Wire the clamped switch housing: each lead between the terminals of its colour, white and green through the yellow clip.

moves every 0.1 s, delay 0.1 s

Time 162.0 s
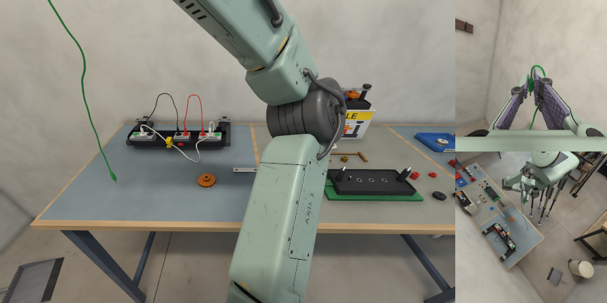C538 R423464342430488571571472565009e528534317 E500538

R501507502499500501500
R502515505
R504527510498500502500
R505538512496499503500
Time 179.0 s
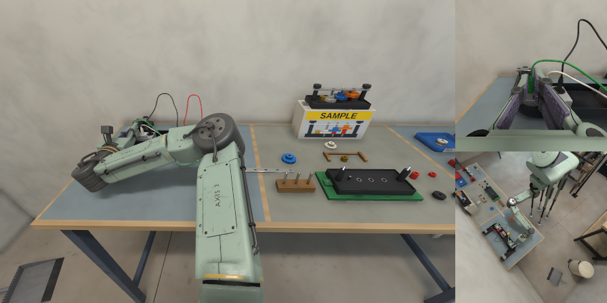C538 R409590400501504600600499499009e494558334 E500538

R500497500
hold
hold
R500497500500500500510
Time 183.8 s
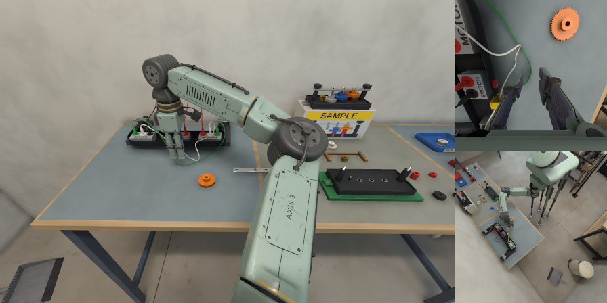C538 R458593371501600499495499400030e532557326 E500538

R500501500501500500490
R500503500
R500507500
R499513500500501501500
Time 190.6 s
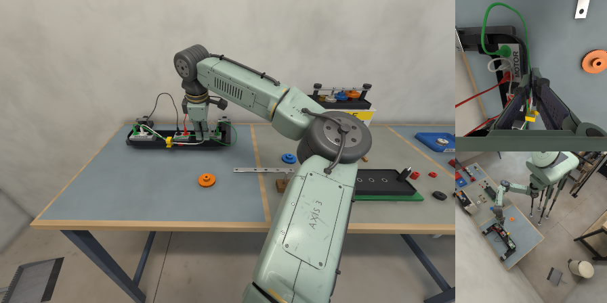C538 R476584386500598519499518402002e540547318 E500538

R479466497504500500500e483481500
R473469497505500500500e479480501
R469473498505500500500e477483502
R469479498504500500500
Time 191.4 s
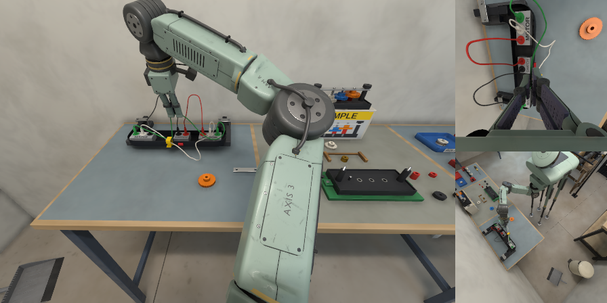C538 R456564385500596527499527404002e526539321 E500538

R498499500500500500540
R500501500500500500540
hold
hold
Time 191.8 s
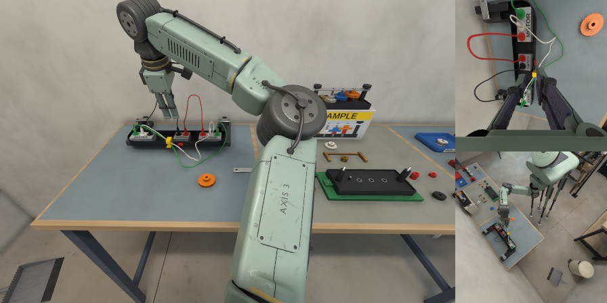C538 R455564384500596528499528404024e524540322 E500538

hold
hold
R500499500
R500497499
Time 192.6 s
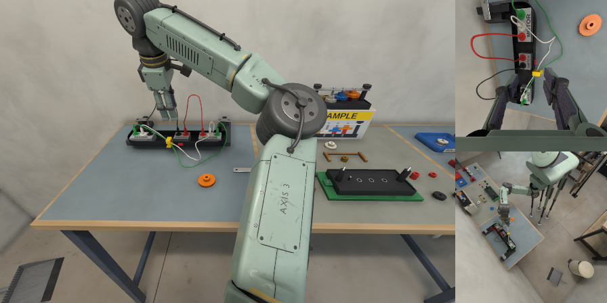C538 R454561384500596528499528404048e524539322 E500538

R501482495
R500486496
R500490498
hold
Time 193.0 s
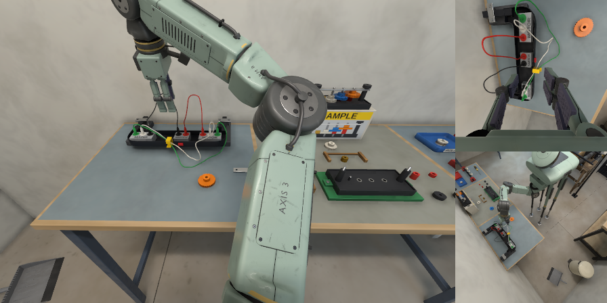C538 R455554382500596528499528404048e522536320 E500538

hold
hold
R498500498502496499522e503497497
R496500496505490497500
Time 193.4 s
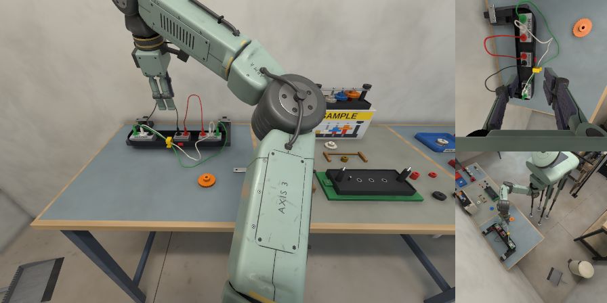C538 R455552382500596528499528404048e521535320 E500538

R495502493509481493500
R493504491512474489500
R492508490514468484500e512511502
R491510490517464480500
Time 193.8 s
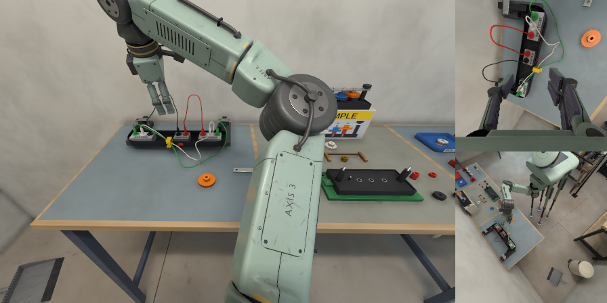C538 R452553379501592539526538411069e525535319 E500538

R491514491518463478500
R492515491517465476500e514510500
R493517492515467473500e510513503
R493519493514467472500
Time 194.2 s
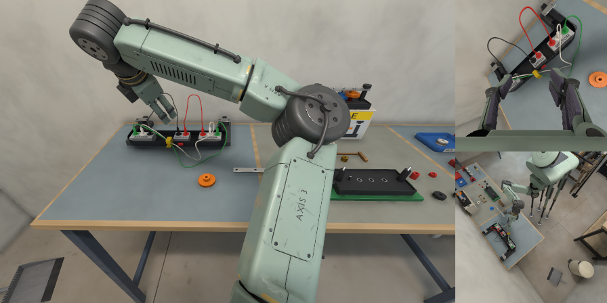C538 R449558375502578562577539449070e531539319 E500538

R494519494510472474500
R496517494506478478500e503512505
R497513496502485484500e500515508
R498510498500491490500
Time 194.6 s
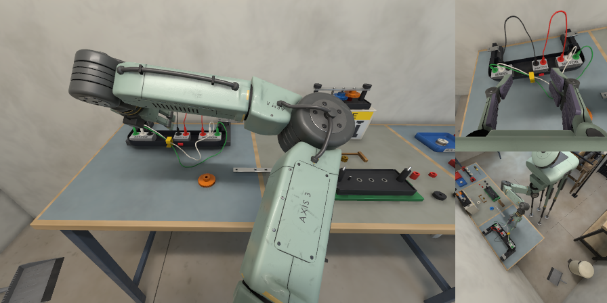C538 R446567372501567575600506493070e534545321 E500538

R499505499500496496500
hold
R500500500500500500500
hold
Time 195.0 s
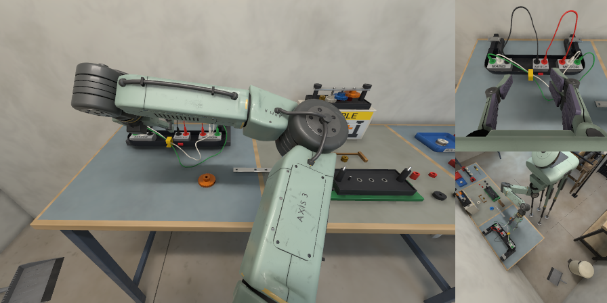C538 R446569372500567575600500499070e534545321 E500538

hold
hold
hold
hold
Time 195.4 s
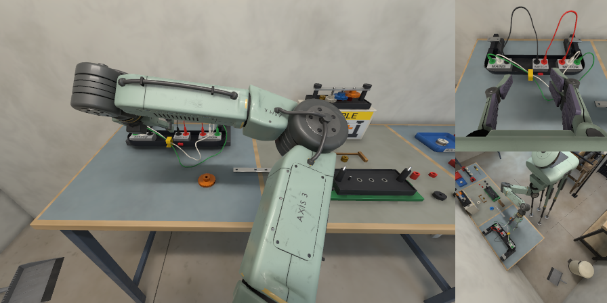C538 R446569372501567575600500499070e534545321 E500538

hold
hold
hold
hold
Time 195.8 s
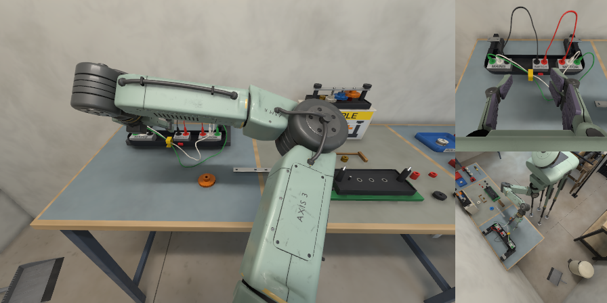C538 R446569372501567575600500499070e534545321 E500538

done
